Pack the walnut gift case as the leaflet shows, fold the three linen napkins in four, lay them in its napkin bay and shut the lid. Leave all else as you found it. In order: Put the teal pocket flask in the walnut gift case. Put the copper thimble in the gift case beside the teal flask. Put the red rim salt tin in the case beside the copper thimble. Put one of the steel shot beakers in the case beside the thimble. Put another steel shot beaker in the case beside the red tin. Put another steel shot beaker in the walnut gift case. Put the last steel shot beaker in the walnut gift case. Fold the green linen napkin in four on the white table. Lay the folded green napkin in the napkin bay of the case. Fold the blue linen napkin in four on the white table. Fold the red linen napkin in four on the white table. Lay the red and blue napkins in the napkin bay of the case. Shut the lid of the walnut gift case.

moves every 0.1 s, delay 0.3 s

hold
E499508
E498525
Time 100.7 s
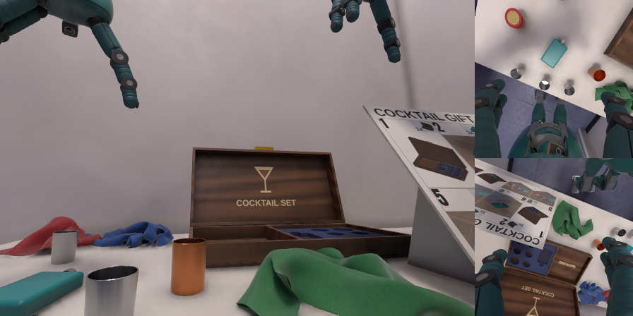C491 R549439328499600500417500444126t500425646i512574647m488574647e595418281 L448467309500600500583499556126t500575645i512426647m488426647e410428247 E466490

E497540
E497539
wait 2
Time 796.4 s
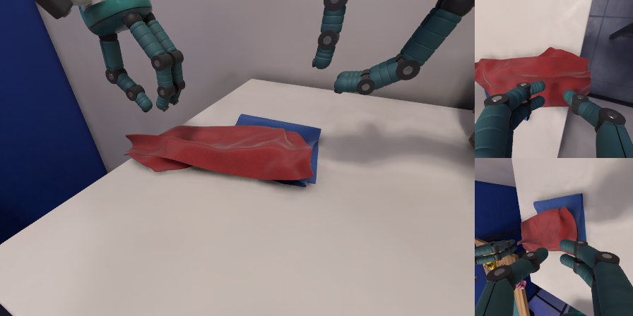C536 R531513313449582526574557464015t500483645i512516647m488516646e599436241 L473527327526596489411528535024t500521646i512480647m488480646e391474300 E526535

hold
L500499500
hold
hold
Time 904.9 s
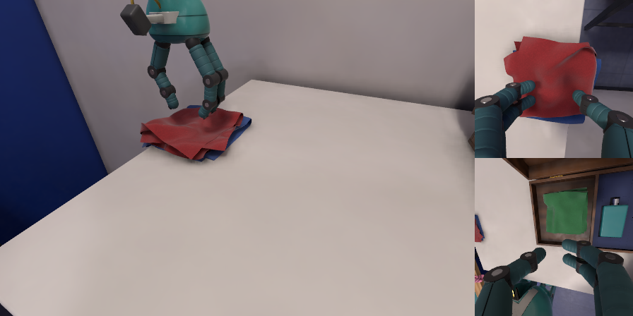C536 R610490283472595514585531457022t500480646i512519646m488520647e620433201 L483533337505600497411506544058t500538646i512463647m488463647e412458312 E526535

L488494506496499491500
L488495506496500490500
L488497506495500490500
L488499507494500490500
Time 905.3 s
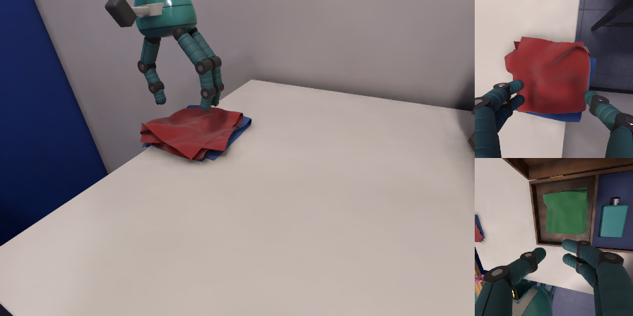C536 R610490283472595514585531457022t500480646i512519646m488520647e620433201 L479531339515599492412517543084t500551646i512451647m488450647e406458309 E526535

L488501507494500489500e486502493
Re499497500 L488502506495500489500
L488501506495499489500
L488501506495500489500
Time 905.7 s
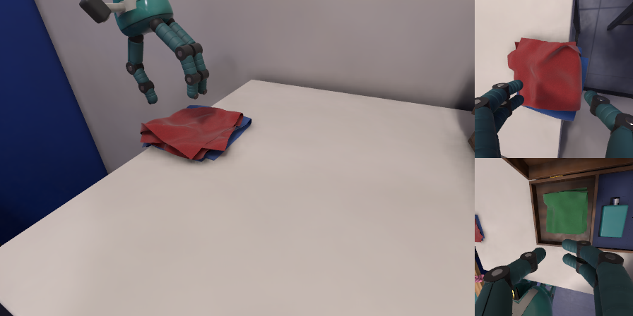C536 R610491283472595514585531457022t500480646i512519646m488520647e620433201 L474530342530594484416534542084t500551646i512450646m488450647e399459306 E526535

L489503505495500490500
L492505504495500490500
L496508503495500490500
L498510501495500491500
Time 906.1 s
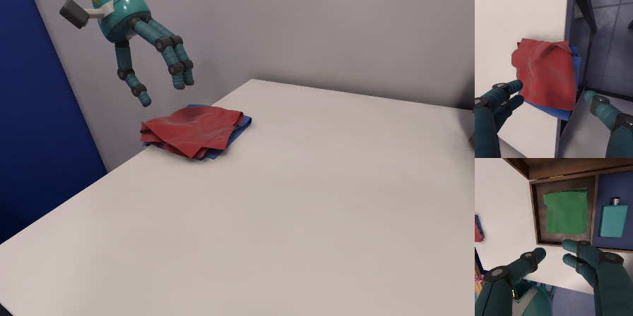C536 R610490283472595514585531457022t500480646i512519646m488520647e620431201 L470530344545587478422550538084t500551646i512450646m488450647e394462303 E526535

L499511500495500491500
L500511500495500491500
L500512500495500491500
L500512499496500491500
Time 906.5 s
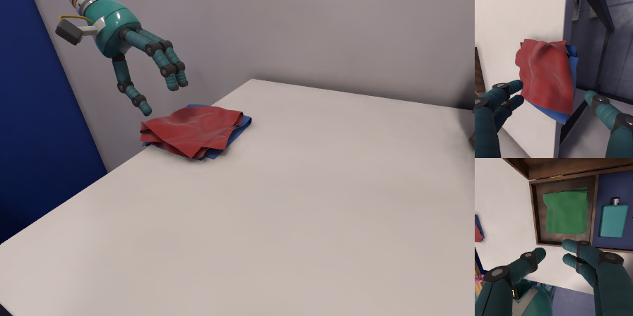C536 R610490283472595514585531457022t500480646i512519646m488520647e619431201 L469534345556578472430563534084t500551646i512450646m488450647e394467303 E526535

L501512499496499491500
L502513499496500492500
L504513498496500493500
L505512497497500494500
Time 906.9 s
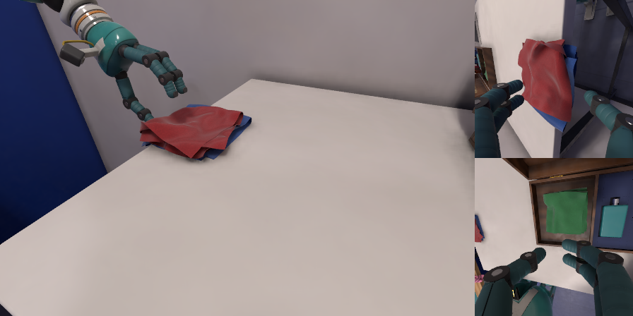C536 R610490283472595514585531457022t500480646i512519646m488520647e619431201 L469539344566567467440574530084t500551646i512450646m488450647e394474303 E526535

L504510498498500495500
L503507498498500496500
L502504499
hold
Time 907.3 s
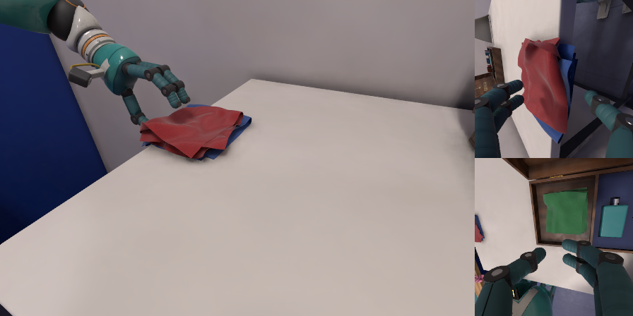C536 R610490283472595514585531457022t500480646i512519646m488520647e619431201 L471543343572559464447581526084t500551646i512450646m488450647e396481303 E526535

hold
hold
L502501499e499505498
L505501498e499507497
L507500496e499506497
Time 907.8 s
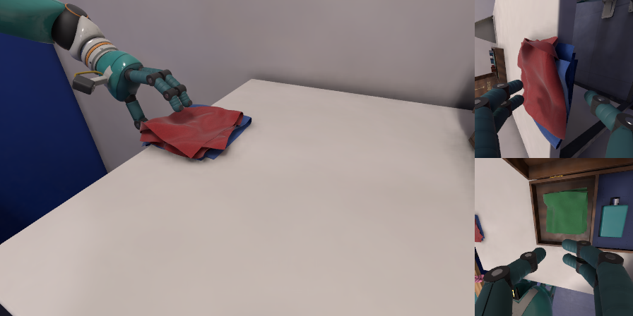C536 R610490283472595514585531457022t500480646i512519646m488520647e619431201 L471544343573557463448582525084t500551646i512450646m488450647e397482303 E526535

L508499496
L509500495
L509501495
L508500496
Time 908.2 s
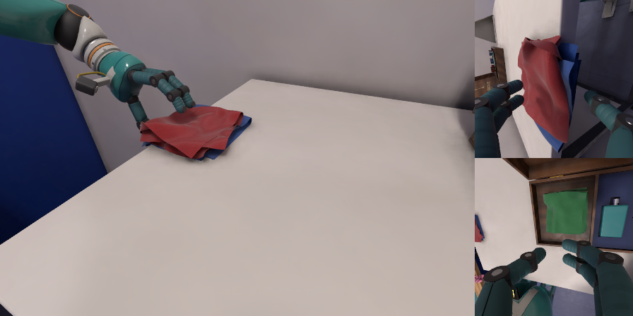C536 R610490283472595514585531457022t500480646i512519646m488520647e619431201 L474544342573557463448582525084t500551646i512450646m488450647e397485302 E526535

L506500498
hold
L501500499
hold
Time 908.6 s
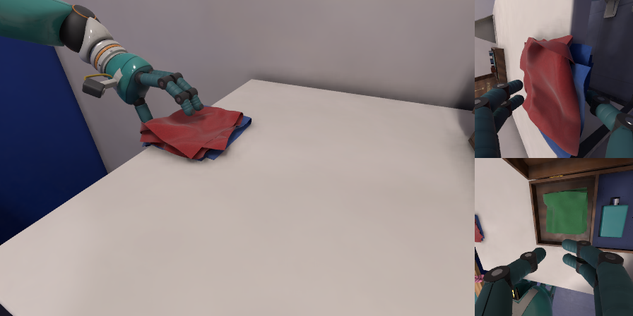C536 R610490283472595514585531457022t500480646i512519646m488520647e619431201 L477545340573558463448582525084t500551646i512450646m488450647e397485302 E526535

hold
L499500501t500494500i500505500m500504500
L498500501t500486500i500512500m500512500
Lt500488500i500512500m500512500
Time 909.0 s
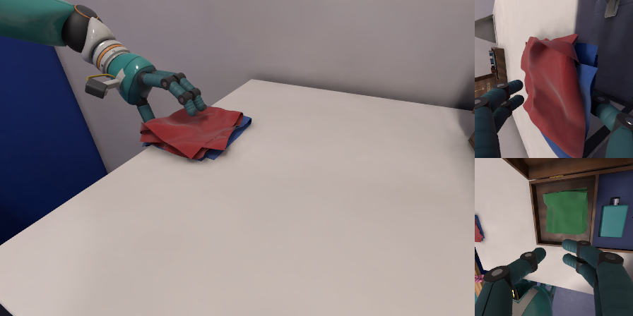C536 R610490283472595514585531457022t500480646i512519646m488520647e619431201 L478545340573557463448582525084t500551646i512450646m488450647e397485302 E526535

L498499501i500512500m500512500
Lt500508500i500512500m500512500
L499499501i500512500m500512500
L498500501i500512500m500512500
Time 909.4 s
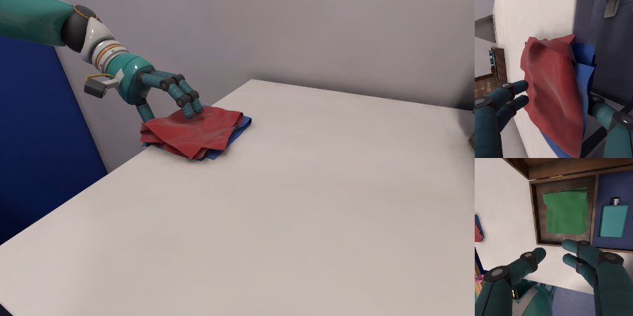C536 R610490283472595514585531457022t500480646i512519646m488520647e619431201 L477545340573558463448582525063t500541646i512461646m488461647e397485302 E526535

L498500501t500494499i500500499m500500499
L498500501t500483498i500503498m500504498
L498500501t500493500i500504500m500504500
L498500501t500491500i500503501m500504501
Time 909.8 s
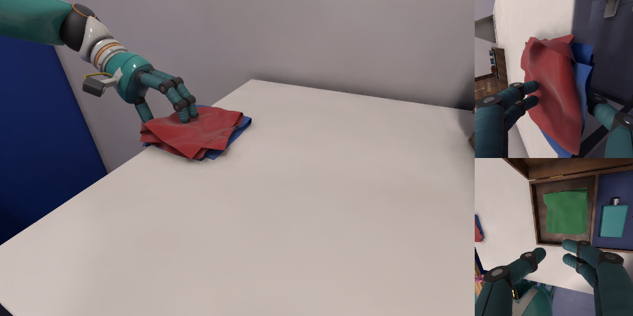C536 R610490283472595514585531457022t500480646i512519646m488520647e619431201 L476544341573557463448582525057t500548646i512475646m488474647e397485302 E526535

L498500501t500488500i500502501m500503501
L498500501t500488500i500502500
L498499501t500497500m500503500
L498499501t500491497i500511497m500512497
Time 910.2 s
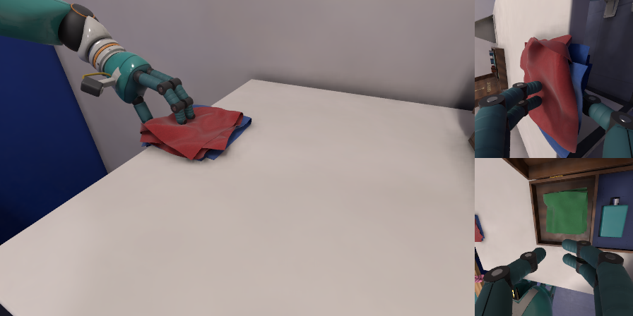C536 R610490283472595514585531457022t500480646i512519646m488520647e619431201 L476544341573557463448582525041t500535645i512477646m488477647e397485302 E526535

Lt500497500i500501500m500501500
L499500501t500495499i500502500m500503499
L498500501t500500501i500496501m500494501
L498500501t500500501i500497501
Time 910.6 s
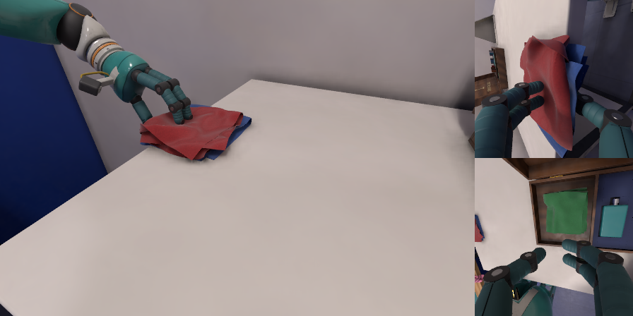C536 R610490283472595514585531457022t500480646i512519646m488520647e619431201 L475544342573557463448582525024t500524644i512482645m488484645e396485302 E526535

L498500501
hold
hold
hold
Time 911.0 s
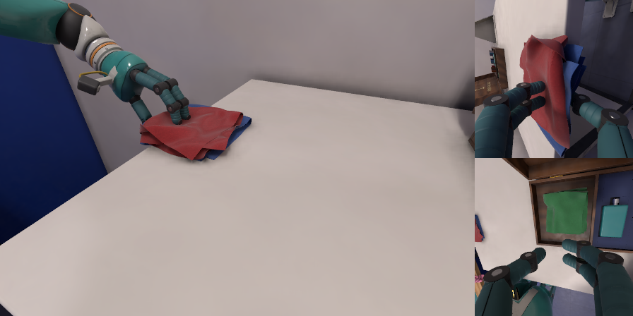C536 R610490283472595514585531457022t500480646i512519646m488520647e619431201 L474544342573557463448582525026t500523645i512479646m488480646e396485302 E526535

L499499500t500495500i500505500m500504500
hold
L498499501t500495500i500505500m500504500
Lt500495500i500505500m500504500
L498499501t500495500i500505500m500504500
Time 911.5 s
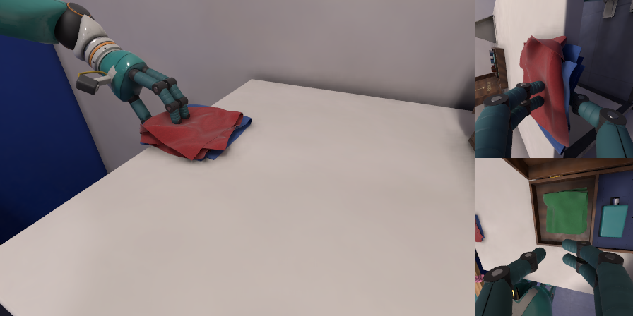C536 R610490283472595514585531457022t500480646i512519646m488520647e619431201 L473544342573557463448582525021t500519645i512482647m488481646e396485302 E526535

Lt500495500i500505500m500504500
L499499501t500495500i500505500m500504500
Lt500495500i500505500m500504500
L500500500t500495500i500505500m500504500
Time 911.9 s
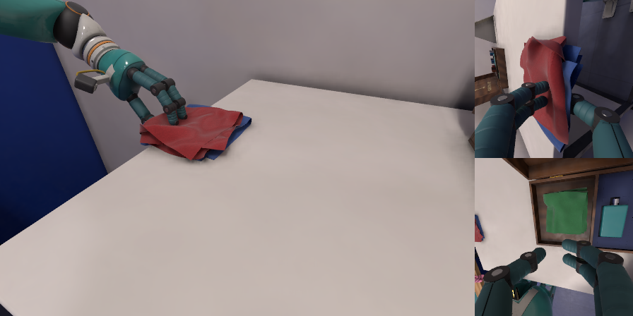C536 R610490283472595514585531457022t500480646i512519646m488520647e619431201 L473543342573557463448582525010t500514645i512487647m488486646e396485302 E526535

Lt500495500i500506500m500505500
Lt500494500i500507499m500505500
Lt500498499i500508498m500506499
Li500504498m500507499
Lm500508499
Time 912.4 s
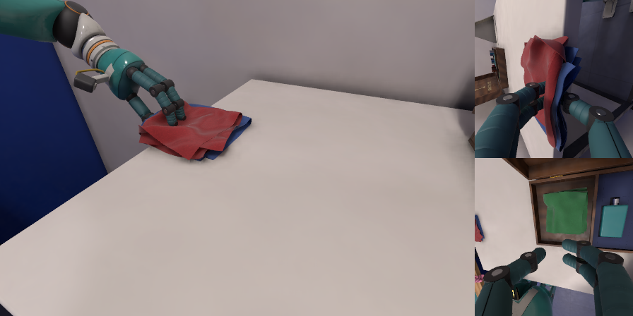C536 R610490283472595514585531457022t500480646i512519646m488520647e619431201 L473543343573557463448582525003t500510647i512491649m488489648e396485302 E526535

hold
Lm500504499
Lt500490496i500508497m500508496
L500500500t500481491i500514494m500514493
L500497500500500501500t500474486i500521490m500520489
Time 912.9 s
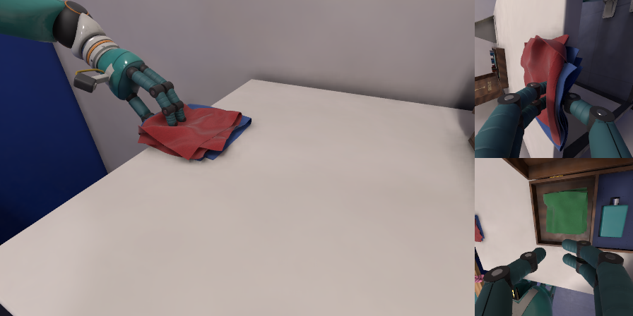C536 R610490283472595514585531457022t500480646i512519646m488520647e619431201 L473543343573557463448582525003t500512647i512492648m488492648e396485302 E526535

L501494500t500473485i500521489m500522489
L501492500501500502500i500521489
L501489499502500502500t500474485m500521489
L502487499502500502500
L503487499501500503500
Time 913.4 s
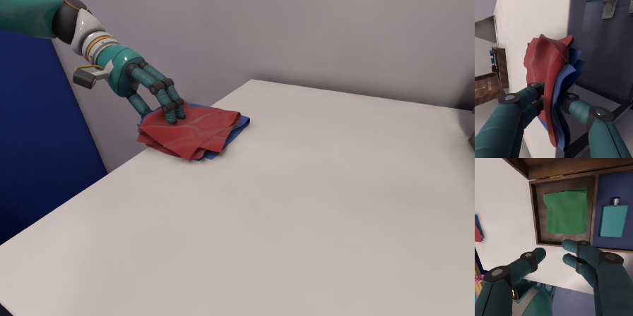C536 R610490283472595514585531457022t500480646i512519646m488520647e619431201 L473541342572559464447581526000t500510646i512492647m488492648e395483302 E526535

L503487499501500503500
L504486498501500502500
L504486498501500503500
L504487498501500503500
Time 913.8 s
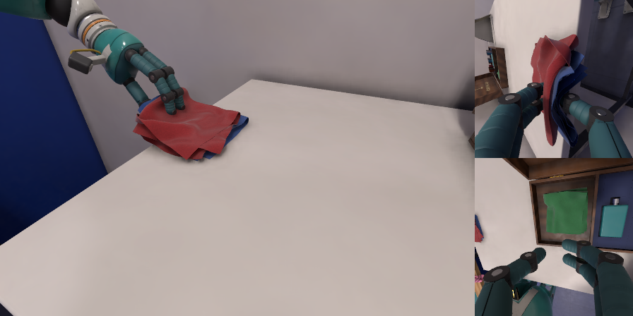C536 R610490283472595514585531457022t500480646i512519646m488520647e619431201 L474536342570562465444578527000t500510646i512492647m488492647e394479302 E526535

L505487498502500503500
L505486498502500503500e499486501
L505486498502500504500
L506486497502500504500
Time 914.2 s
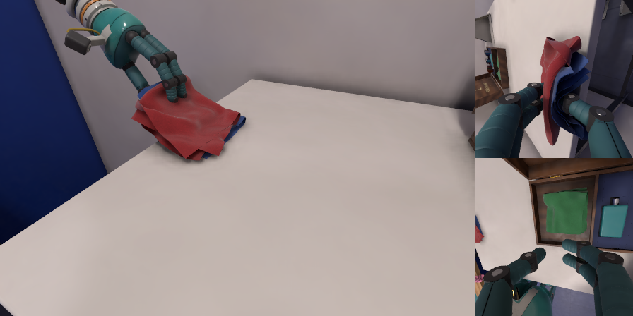C536 R610490283472595514585531457022t500480646i512519646m488520647e619431201 L476530341567566466441575529000t500510646i512492647m488492647e393475302 E526535

L507486497502500504500
L507486497502500503500
L507486497501500503500
L507486497501500504500
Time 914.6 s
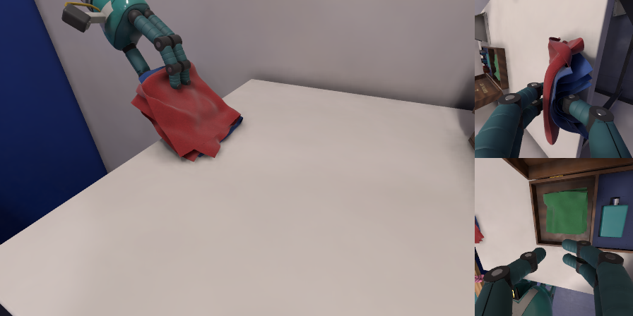C536 R610490283472595514585531457022t500480646i512519646m488520647e619431201 L478524340563571469436570531000t500510646i512492647m488492647e393469302 E526535

L508486496502500504500
L508486496502500503500
L508486496502500503500
L509487496502500504500
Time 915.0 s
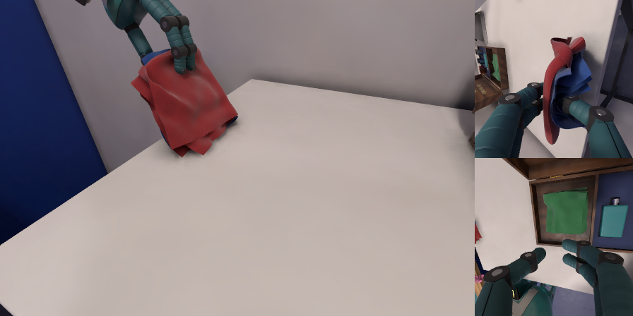C536 R610490283472595514585531457022t500480646i512519646m488520647e619431201 L481518338559575470433566533000t500510646i512493647m488493647e394466303 E526535

L509487496501500503500
L508487496501500503500
L508486496501500503500
L508486496501500502500
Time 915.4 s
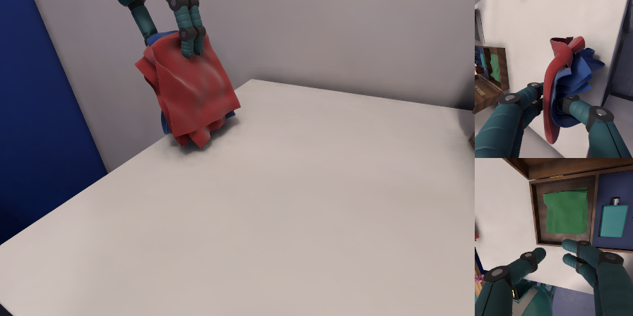C536 R610490283472595514585531457022t500480646i512519646m488520647e619431201 L485512337555578472429562534000t500510646i512493647m488493647e396463304 E526535

L507486496501500502500e505490502
L507485497
L506485497501500501500
L506486497
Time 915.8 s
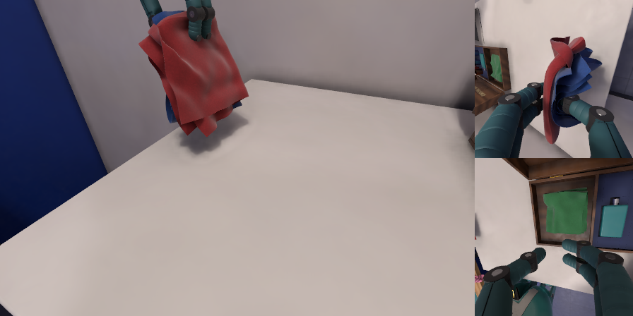C536 R610490283472595514585531457022t500480646i512519646m488520647e619431201 L488506335552581474427559535000t500510646i512493647m488493647e398459305 E526535

L505488498
L503492499500500501500
hold
L501498500
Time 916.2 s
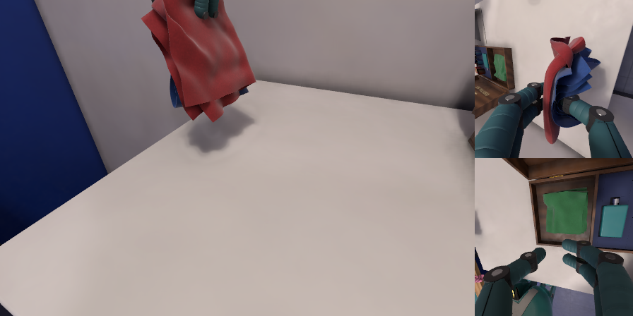C536 R610490283472595514585531457022t500480646i512519646m488520647e619431201 L490501334552582474427558536000t500510646i512493647m488493647e399457306 E526535

hold
hold
hold
hold
hold
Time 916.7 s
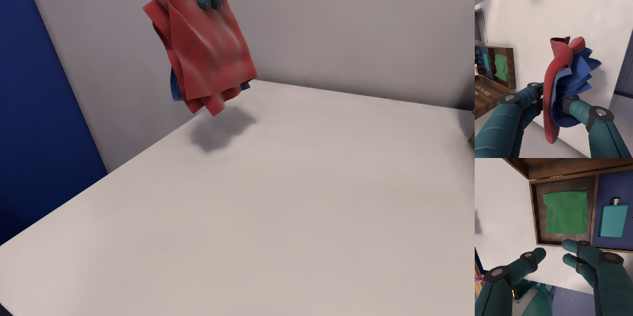C536 R610490283472595514585531457022t500480646i512519646m488520647e619431201 L491499334551582474426557536000t500510646i512493647m488493647e400457306 E526535

hold
hold
hold
hold
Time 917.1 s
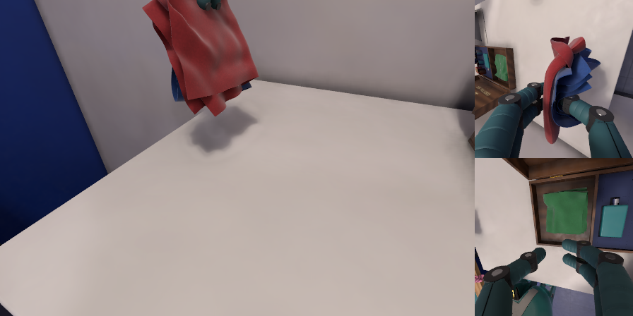C536 R610490283472595514585531457022t500480646i512519646m488520647e619431201 L491500334551582474426557536000t500510646i512493647m488493647e400457306 E526535

hold
hold
hold
hold
hold
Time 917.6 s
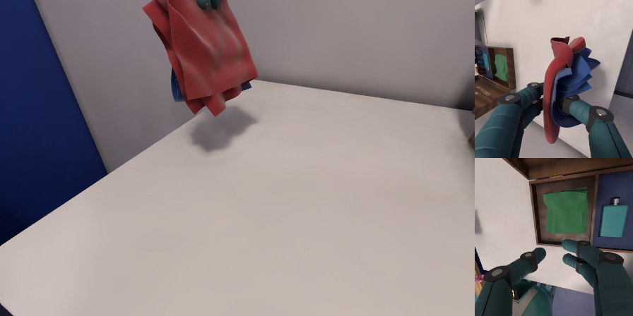C536 R610490283472595514585531457022t500480646i512519646m488520647e619431201 L491500334551582474426557536000t500510646i512493647m488493647e400457306 E526535

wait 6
B500496497
B501490493
B502483488
B503476483
B503471479
B503468477
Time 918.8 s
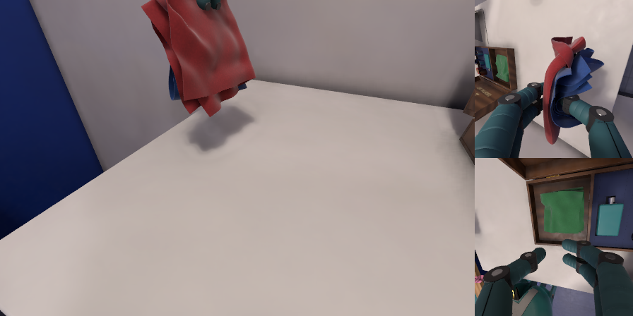C535 R610491282473595514584531456022t500480646i512519646m488520647e619432200 L492501335551582473427557537000t500510646i512493647m488492647e401458309 E526535

B503467476
B503467476
B503468478
B502472480
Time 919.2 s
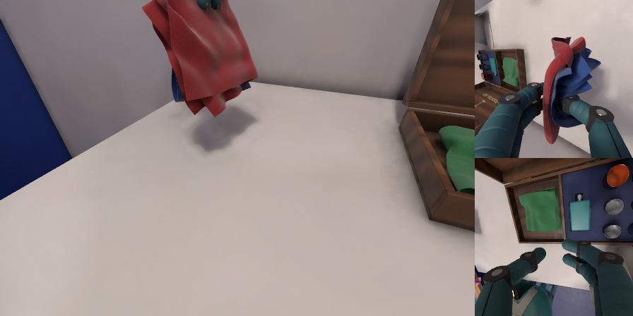C535 R614490278473595515584531455022t500480646i512519646m488520647e621431196 L496499332550582473427557538000t500510646i512493647m488492647e405456306 E526535

L499500500 B502477483
B502484488
B501491493
hold
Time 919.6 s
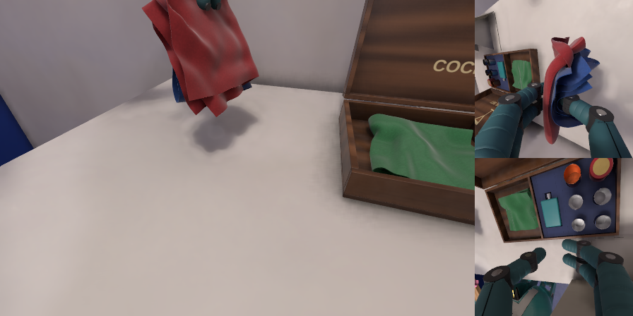C535 R612489281472595514584531456022t500480646i512519646m488520647e620430199 L494498333551582474426557537000t500510646i512493647m488492647e402456306 E526535

hold
hold
hold
hold
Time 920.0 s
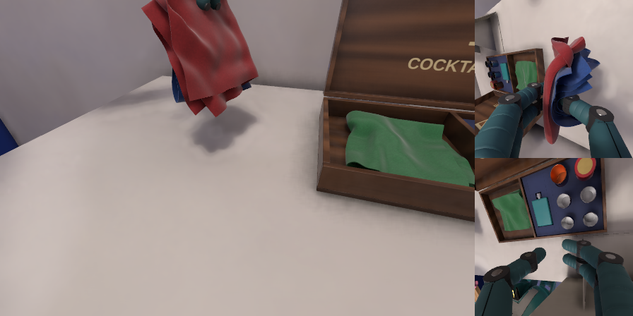C535 R612494284472595514585531457022t500480646i512519646m488520647e621435202 L493504336551582474426557536000t500510646i512493647m488492647e402461308 E526535

hold
hold
hold
hold
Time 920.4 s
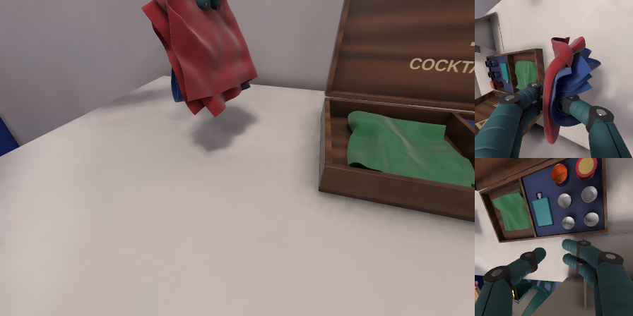C535 R613494284472595514585531457022t500480646i512519646m488520647e622435202 L494504336551582474426557536000t500510646i512493647m488492647e402461308 E526535

hold
hold
E491498
E468491
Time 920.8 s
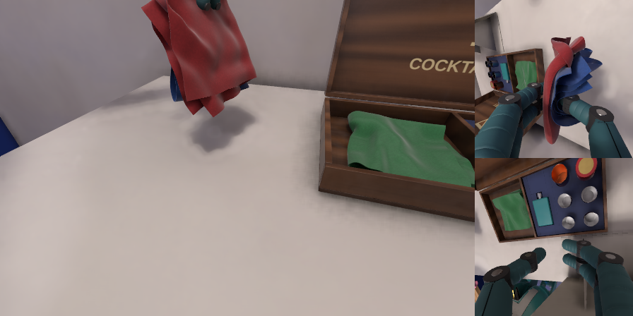C535 R612494284472595514585531457022t500480646i512519646m488520647e622435202 L494504336551582474426557536000t500510646i512493647m488492647e402461308 E526535

E440482
E420476
E420476
E443483
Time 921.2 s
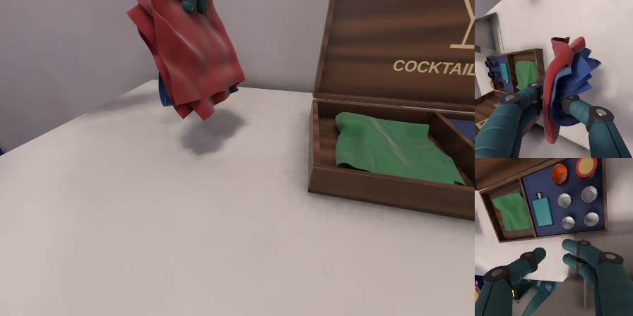C535 R606492286472595513586531460022t500480646i512519646m488520647e618433204 L486501333552582476425557534000t500510646i512493647m488492647e396458303 E520534

hold
hold
hold
hold
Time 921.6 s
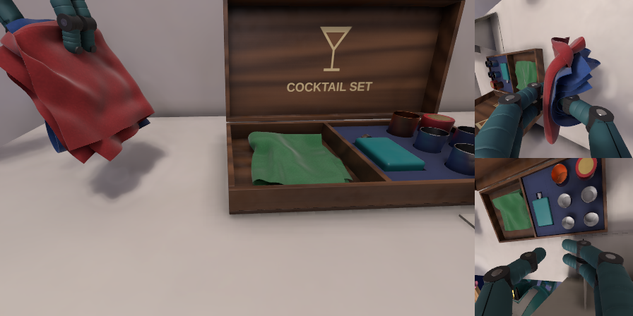C529 R582495317469595503595531490022t500480646i512519646m488520647e620436244 L453504323557582494418557507000t500510646i512493647m488492647e377461264 E504529

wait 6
L503500500500500501500
L507499501500499502500
L514498502500499504500
L520497503500499506500
